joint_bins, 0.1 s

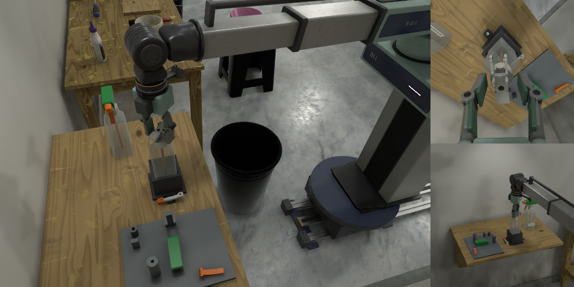R joints -10 96 216 216 0 -96 -37, 925 152 1005, 0 0 -100, -72 69 0, 47. Torso joints 654. Camera 954 719 1543, -20 -67 -72, -96 28 1

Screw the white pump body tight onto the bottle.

128 128 128 128 128 128 128 124 128
